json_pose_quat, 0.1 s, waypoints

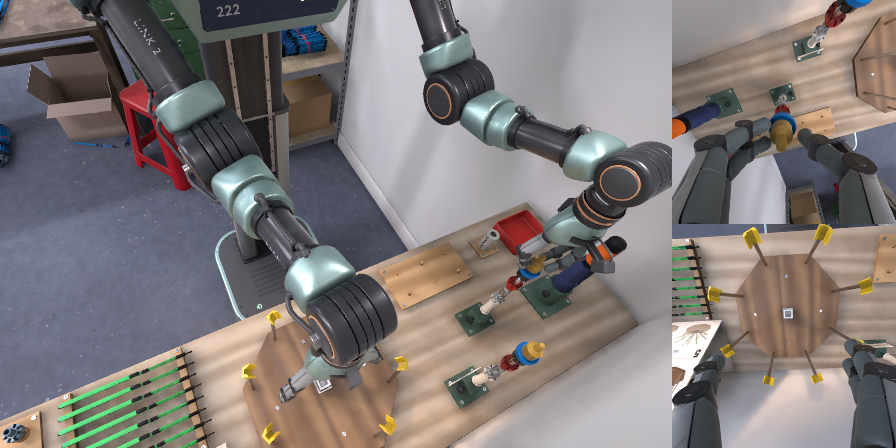R 611 -110 1038, 0 0 -100, 0 100 0, 126, tips 0 -75 146, 12 74 147, -12 74 147. L 605 301 1075, 0 0 -100, -35 -94 0, 28, tips 0 24 146, 12 -22 147, -12 -22 147. Base. Camera 709 -212 1633, -47 32 -82, 44 89 9
{"right": {"position": [0.611, -0.110, 1.038], "rotation": [0.001, -0.001, -1.000, 0.000], "gripper": 0.126, "thumb": [0.000, -0.075, 0.146], "index": [0.012, 0.074, 0.147], "middle": [-0.012, 0.074, 0.147]}, "left": {"position": [0.605, 0.301, 1.075], "rotation": [0.001, 0.984, -0.176, -0.002], "gripper": 0.028, "thumb": [0.000, 0.024, 0.146], "index": [0.012, -0.022, 0.147], "middle": [-0.012, -0.022, 0.147]}, "base": [0.000, 0.000, 0.000]}

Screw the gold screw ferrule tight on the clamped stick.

{"left": {"position": [0.607, 0.301, 1.076], "rotation": [-0.001, 0.967, 0.255, -0.003], "thumb": [0.000, 0.023, 0.146], "middle": [-0.012, -0.021, 0.147]}}
